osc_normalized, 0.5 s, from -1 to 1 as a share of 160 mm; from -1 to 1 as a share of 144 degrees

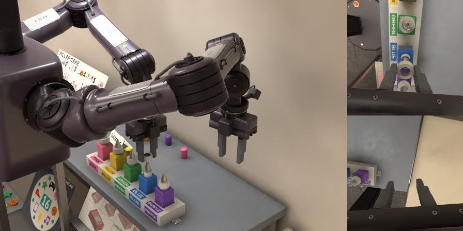R 466 -323 247, 0 0 -100, 23 -97 0, 42. L 382 -71 157, 0 1 -100, 100 -5 0, 31. Base. Camera -328 -1072 920, 56 69 -46, 78 -63 0

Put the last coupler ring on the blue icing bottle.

[0.000, 0.000, 0.000, 0.000, 0.000, 0.000, 0.23, 0.004, -0.001, -0.202, 0.001, 0.000, 0.071, 0.54, 0.000, 0.000, 0.000]
